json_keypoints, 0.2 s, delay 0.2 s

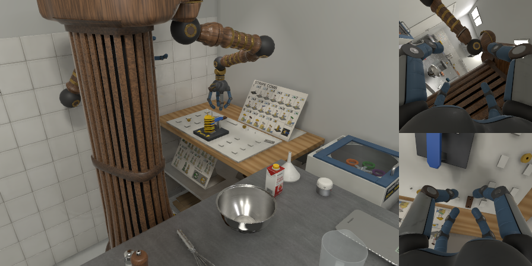R 638 -115 993, -1 0 -100, 78 63 -1, 54, tips 0 -37 179, 37 0 179, 0 37 179, -37 0 179. L 258 93 1388, -25 -92 30, 38 19 90, 138, tips 0 79 179, 78 0 179, 0 -79 179, -78 0 179. Base. Camera -1034 -995 1714, 76 48 -44, 52 -85 -2
{"right": {"points": [639.4, -114.6, 1113.3, 608.9, -138.2, 993.7, 666.6, -91.3, 992.9], "thumb": [0.0, -36.9, 179.1], "index": [36.9, 0.0, 178.9], "middle": [0.1, 37.0, 178.8], "ring": [-36.5, -0.2, 178.9]}, "left": {"points": [288.4, 203.5, 1351.5, 288.6, 108.4, 1459.1, 228.1, 77.9, 1316.5], "thumb": [0.0, 78.9, 179.0], "index": [78.2, 0.0, 178.7], "middle": [0.0, -78.6, 178.9], "ring": [-78.2, 0.0, 178.7]}, "base": [0.0, 0.0, 0.000]}

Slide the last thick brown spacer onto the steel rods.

{"right": {"points": [705.0, -105.5, 1059.7, 673.1, -123.0, 939.4, 738.2, -87.3, 939.9], "thumb": [0.0, -36.8, 179.1], "index": [37.1, 0.0, 179.4], "middle": [0.1, 37.1, 178.9], "ring": [-36.4, -0.2, 179.0]}, "left": {"points": [288.4, 204.0, 1351.2, 288.7, 109.0, 1459.0, 228.0, 78.4, 1316.2], "thumb": [0.0, 78.6, 179.0], "index": [78.6, 0.0, 178.7], "middle": [0.0, -78.5, 178.7], "ring": [-78.6, 0.0, 178.7]}}
